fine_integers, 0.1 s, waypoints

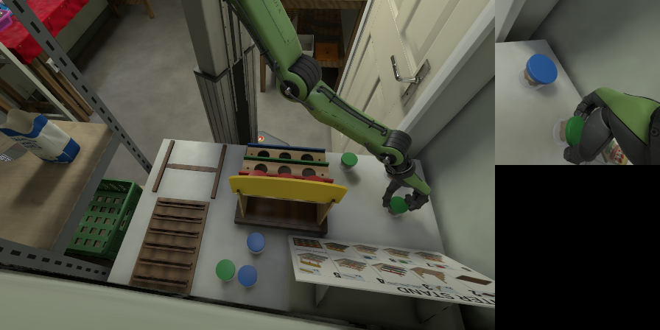R 656 -184 50, 13 -39 -91, 85 52 -10, 56, tips 15 11 125, 24 82 125, 6 82 125, -10 40 66. Base. Camera 473 -637 741, -33 40 -85, 82 57 -6
65563,-18357,5022,13460,24508,-4119,5591,1458,1138,12451,2364,8240,12539,611,8218,12534,-996,4018,6589,0,0,0

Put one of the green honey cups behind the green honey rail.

65536,-18376,4916,13481,24445,-4147,4541,1458,1638,12451,2364,7740,12539,611,7718,12534,-994,4017,6598,1,0,-1
